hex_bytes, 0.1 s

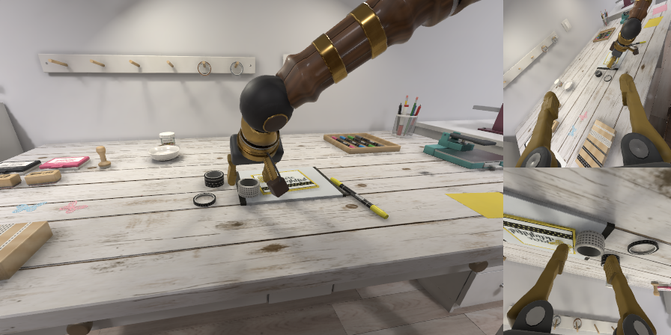R -4 197 429, -11 78 61, -98 0 -19, 61. L -313 -44 186, 55 29 78, 75 24 -62, 100. Camera 250, 0 38 92, 100 0 0

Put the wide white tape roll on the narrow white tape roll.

7F07D06ED800800800311800800800800800800000
